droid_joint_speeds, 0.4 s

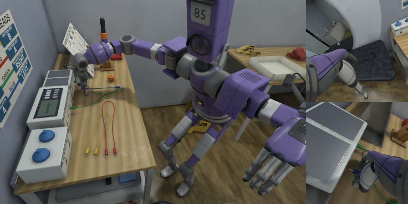R joints 114 77 -95 71 -102 76 -63, 481 -586 804, 31 31 -90, -41 -81 -42, 2, tips 19 34 106, 20 57 107, 6 45 62, -10 44 56. L joints 36 94 49 113 99 -103 26, 372 390 1165, 0 0 -100, -100 0 0, 96, tips 15 12 123, 21 -106 124, 4 -106 125, -13 -107 122. Torso joints 340. Base. Camera 728 386 1517, -52 -57 -64, -78 62 8

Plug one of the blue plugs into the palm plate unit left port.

[-0.05, 0.08, 0.01, 0.12, -0.09, -0.24, 0.08, 1.00, 0.000, 0.000, 0.000, 0.000, 0.000, 0.000, 0.000, 0.000, 0.000, 0.000, 0.000, 0.000, 0.00, 0.00, 0.00, 0.00, 0.00, 0.00, 0.00, 0.00, 0.000, 0.000, 0.000, 0.000, 0.000, 0.000, 0.000, 0.000, 0.000, 0.000, 0.000, 0.000, 0.000, 0.000, 0.000, 0.000]
